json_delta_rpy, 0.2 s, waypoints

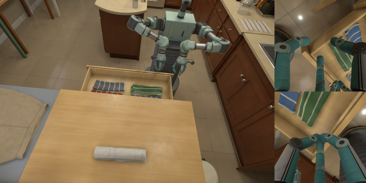R 467 -158 901, 37 0 -93, -93 0 -37, 0, tips 0 -8 147, 7 3 147, -6 3 148. L 491 19 912, 38 0 -93, 93 0 38, 50, tips 0 33 146, 28 -16 147, -28 -16 146. Base. Camera 1407 -349 1848, -58 1 -82, -8 99 7

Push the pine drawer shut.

{"right": {"position": {"x": -17.7, "y": -31.4, "z": 0.0}, "rotation": {"roll": 0.0, "pitch": 0.4, "yaw": 0.0}, "thumb": {"thumb_x": 0.0, "thumb_y": 4.3, "thumb_z": -2.4}, "index": {"index_x": -5.1, "index_y": -3.0, "index_z": -3.0}, "middle": {"middle_x": 6.4, "middle_y": -3.1, "middle_z": -3.9}}, "left": {"position": {"x": -0.5, "y": 0.7, "z": 0.5}, "rotation": {"roll": -0.2, "pitch": 0.4, "yaw": 0.0}, "grip": 0.34, "thumb": {"thumb_x": 0.0, "thumb_y": 0.1, "thumb_z": 0.0}, "index": {"index_x": -0.1, "index_y": 0.3, "index_z": -0.1}, "middle": {"middle_x": -0.1, "middle_y": -0.1, "middle_z": -0.1}}, "base": {"forward": -0.3, "left": 0.2, "turn_left": 0.0}}
